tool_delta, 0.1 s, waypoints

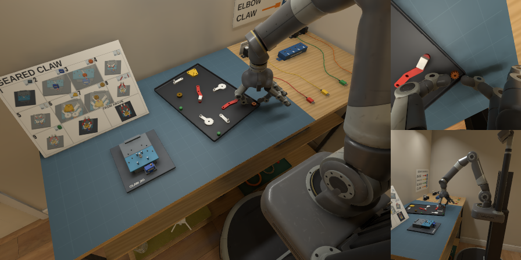R 225 650 624, 12 99 -1, 99 -12 -7, 20, tips 0 -23 158, 30 122 160, 0 20 160, -30 125 157. Base. Camera 1474, -3 80 60, 100 4 0

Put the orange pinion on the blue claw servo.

R500499510500500500486t500506500i500503497m500491500r500500500 B500500500
